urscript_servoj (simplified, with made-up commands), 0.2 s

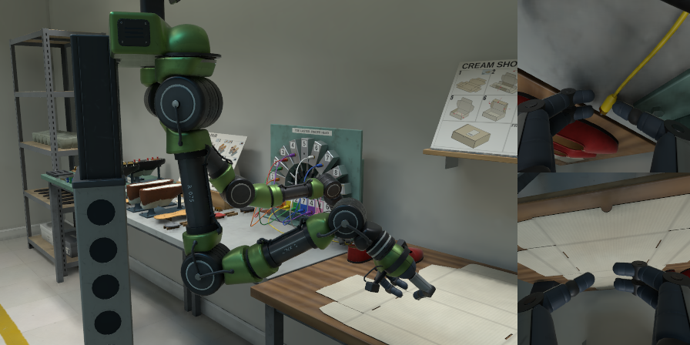R joints 35 0 121 0 -69 -132, 516 -440 124, 55 20 -81, -35 94 0, 23, tips 0 -20 130, 12 20 130, -12 20 130. L joints 2 31 64 -16 -63 -120, 727 231 7, 15 -30 -94, 62 77 -15, 22, tips 0 19 128, 12 -20 131, -12 -20 131. Torso joints 597. Base. Camera -95 -1270 564, 30 94 -17, 95 -31 -1
right: servoj([0.6041, -0.0071, 2.1137, -0.0018, -1.2054, -2.2963])
right: rq_move(209)
right: set_thumb([0.000, -0.020, 0.130])
right: set_index([0.012, 0.020, 0.130])
right: set_middle([-0.012, 0.020, 0.130])
left: servoj([0.0406, 0.5386, 1.1201, -0.2779, -1.1053, -2.0993])
left: rq_move(210)
left: set_thumb([0.000, 0.019, 0.128])
left: set_index([0.012, -0.020, 0.131])
left: set_middle([-0.012, -0.020, 0.131])
set_torso([0.597])
set_base([0.000, 0.000, 0.0000])

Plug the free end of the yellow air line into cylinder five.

right: servoj([0.6037, -0.0065, 2.1143, -0.0023, -1.2066, -2.2960])
right: set_index([0.012, 0.020, 0.131])
right: set_middle([-0.012, 0.019, 0.130])
left: servoj([0.0468, 0.5458, 1.1058, -0.2719, -1.1051, -2.1053])
left: rq_move(208)
left: set_thumb([0.000, 0.021, 0.131])
left: set_middle([-0.012, -0.019, 0.131])
